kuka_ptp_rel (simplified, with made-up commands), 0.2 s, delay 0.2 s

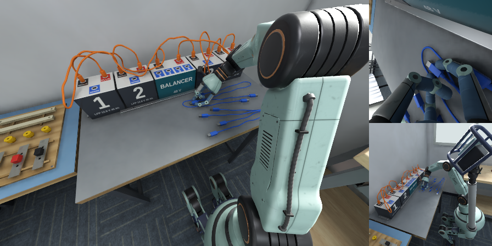R joints 28 17 94 48 82 50, 479 -49 22, 7 70 -71, -7 -70 -71, 29, tips 0 28 102, 17 10 147, -17 10 146. Torso joints 34. Base. Camera 87 180 448, 54 -24 -81, -41 -91 0

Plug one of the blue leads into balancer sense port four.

PTP_REL {A1 -0.04, A2 0.00, A3 0.06, A4 0.01, A5 -0.07, A6 -0.02}
